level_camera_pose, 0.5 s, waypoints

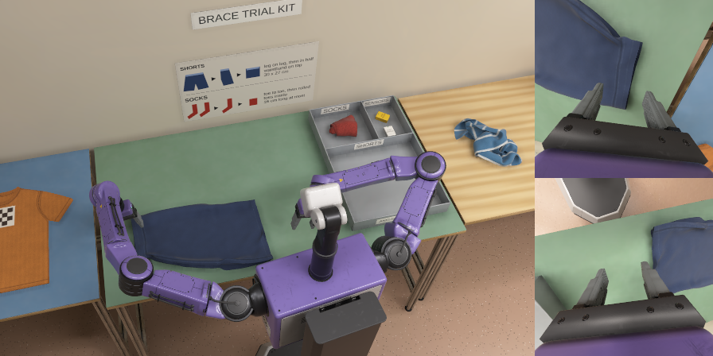R 141 1638 1032, -23 97 -6, -94 -24 -22, 59. L -462 1666 1037, 20 98 5, -95 20 -22, 70. Base. Camera 1770, 1 80 60, 100 -1 0
R535910508477597494406476478059 L385916509520598505405520478070 B500500500

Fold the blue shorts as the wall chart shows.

L386934508510599502404510476067
